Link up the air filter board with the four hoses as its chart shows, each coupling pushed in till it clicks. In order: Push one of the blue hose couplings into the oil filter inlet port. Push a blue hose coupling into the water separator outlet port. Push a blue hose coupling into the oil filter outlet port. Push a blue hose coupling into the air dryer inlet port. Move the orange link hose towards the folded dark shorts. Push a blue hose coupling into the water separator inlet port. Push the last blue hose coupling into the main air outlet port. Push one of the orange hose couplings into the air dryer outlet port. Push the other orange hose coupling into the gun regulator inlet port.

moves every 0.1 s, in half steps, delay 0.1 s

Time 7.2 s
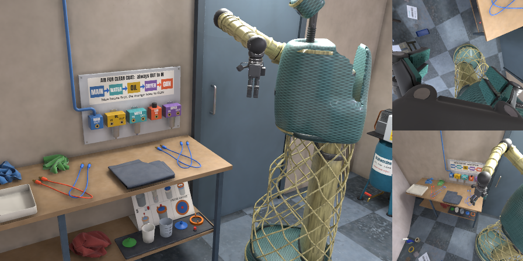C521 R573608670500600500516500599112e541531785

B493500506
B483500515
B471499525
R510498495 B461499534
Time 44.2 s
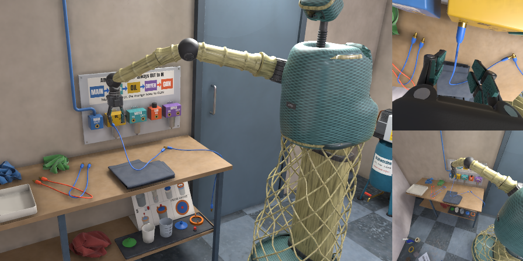C521 R392672746502600495591500541060e495564719

R588498521502528501500e527434463
R598500539503530499500
R604500549504530500500
R604500552504530500500
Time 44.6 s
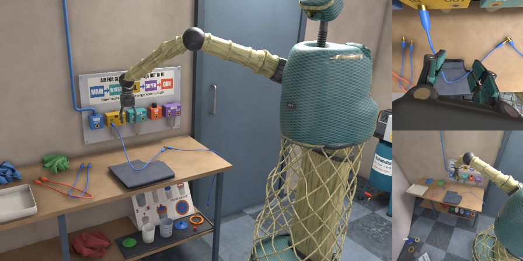C521 R410672750501600497598500520060e502549711

R604500552504530498500
R604502552504530498500e520460494
R604502552504530498500e519464495
R601506550504530498500e515470502
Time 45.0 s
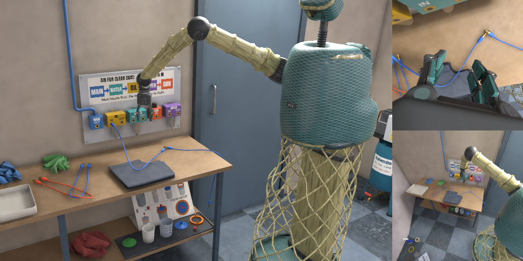C521 R433673762500600499600500498060e507537710

R589520547503526499500e505486510
R572540539503522499500e495502516
R547566526503514499500
R527588514501508498500
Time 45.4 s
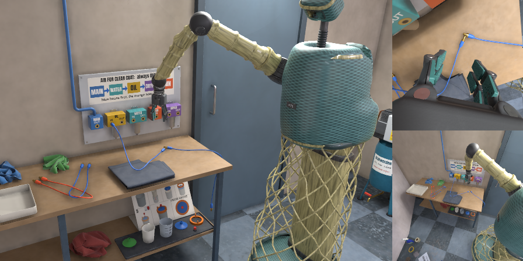C521 R452677772500600501597501478060e509533712

R512604507
R505608503
R503598502e468572522
R502582501e475562518
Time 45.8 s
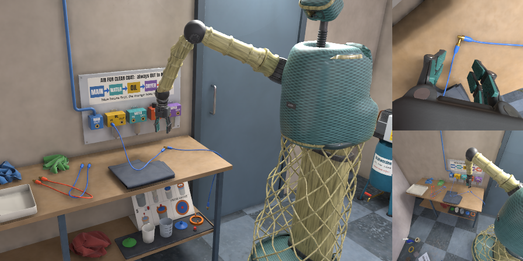C521 R455699774501600501597500474060e501545719

R503556499e483542516
R501532498e490524513
R501514498e496510507
Re500502504
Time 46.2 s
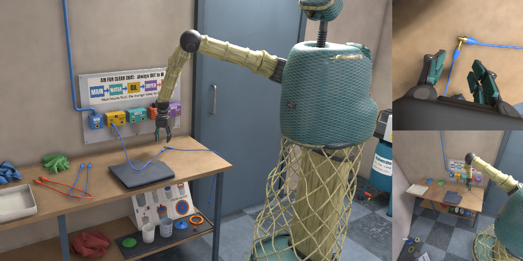C521 R455713774501600501597500474060e497555722

hold
hold
R501498498
hold
